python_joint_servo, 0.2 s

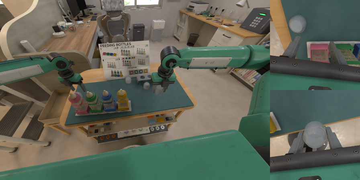R joints 103 52 -100 128 -84 86 -102, 444 -204 879, 1 0 -100, -6 -100 0, 52. L joints 103 54 -110 105 95 -79 36, 572 297 829, 0 -1 -100, -24 -97 1, 68. Torso joints 497. Base. Camera 131 -12 1284, 64 -10 -76, -15 -99 0
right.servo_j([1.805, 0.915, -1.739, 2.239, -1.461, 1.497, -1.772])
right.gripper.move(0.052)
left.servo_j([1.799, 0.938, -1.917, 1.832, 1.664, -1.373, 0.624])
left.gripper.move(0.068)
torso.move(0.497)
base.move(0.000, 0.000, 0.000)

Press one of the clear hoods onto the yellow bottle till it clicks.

right.servo_j([1.829, 0.744, -1.696, 2.182, -1.398, 1.501, -1.661])
right.gripper.move(0.040)
left.servo_j([1.765, 0.978, -1.936, 1.759, 1.641, -1.339, 0.529])
